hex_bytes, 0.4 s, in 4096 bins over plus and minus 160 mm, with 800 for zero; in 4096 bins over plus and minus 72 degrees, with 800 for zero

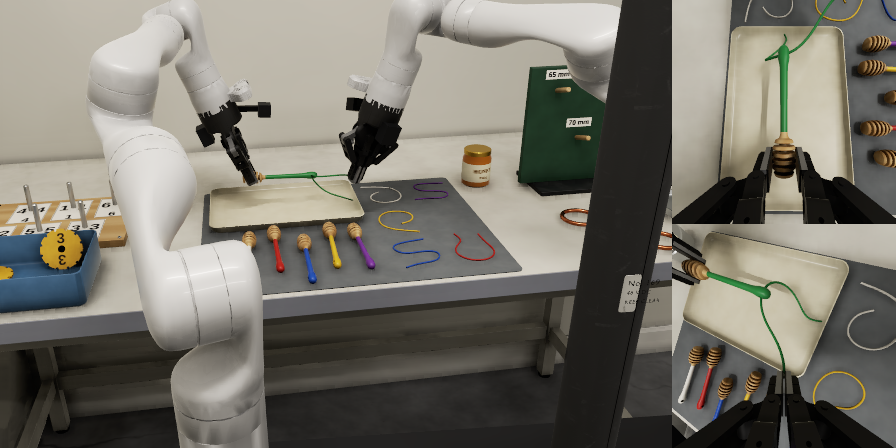R 35 442 1186, -34 94 6, 82 27 50, 1. L -182 459 1239, 36 93 6, 16 0 -99, 24. Camera 1348, -1 42 91, 100 1 0

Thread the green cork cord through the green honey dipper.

7DB7DBA537F38137E2B416667DD9CD7F87EA80DFFF
